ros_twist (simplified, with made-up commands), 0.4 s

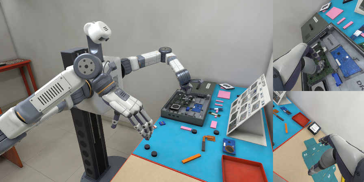R 460 -340 304, 0 0 -100, 99 17 0, 96, tips 15 -12 123, 21 106 124, 4 106 125, -13 107 122, -28 104 102. L 472 374 76, 0 1 -100, -1 -100 -1, 6, tips 15 -32 125, 16 -62 126, 7 -45 63, -10 -43 56, -22 -41 51. Base. Camera 701 -709 628, -46 79 -41, 87 48 -5

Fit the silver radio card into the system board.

right_twist: {linear: {x: 0.000, y: 0.000, z: 0.000}, angular: {x: 0.00, y: 0.00, z: 0.00}}
right_gripper: {position: 0.096}
right_thumb: {thumb_x: 0.000, thumb_y: 0.000, thumb_z: 0.000}
right_index: {index_x: 0.000, index_y: 0.000, index_z: 0.000}
right_middle: {middle_x: 0.000, middle_y: 0.000, middle_z: 0.000}
right_ring: {ring_x: 0.000, ring_y: 0.000, ring_z: 0.000}
right_little: {little_x: 0.000, little_y: 0.000, little_z: 0.000}
left_twist: {linear: {x: -0.001, y: 0.003, z: -0.057}, angular: {x: -0.01, y: 0.00, z: 0.04}}
left_gripper: {position: 0.000}
left_thumb: {thumb_x: 0.000, thumb_y: 0.000, thumb_z: 0.000}
left_index: {index_x: 0.000, index_y: 0.000, index_z: 0.000}
left_middle: {middle_x: 0.000, middle_y: 0.000, middle_z: 0.000}
left_ring: {ring_x: 0.000, ring_y: 0.000, ring_z: 0.000}
left_little: {little_x: 0.000, little_y: 0.000, little_z: 0.000}
cmd_vel: {linear: {x: 0.000, y: 0.000}, angular: {z: 0.000}}
